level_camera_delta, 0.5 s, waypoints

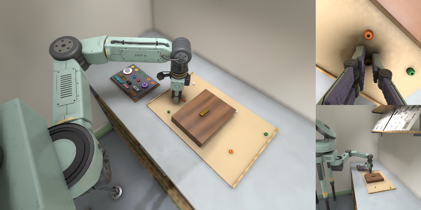R 67 558 439, 1 100 0, -17 0 -99, 10. Base. Camera 587, -3 81 58, 100 3 0

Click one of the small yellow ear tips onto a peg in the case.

R489471512500499500490 B500500500
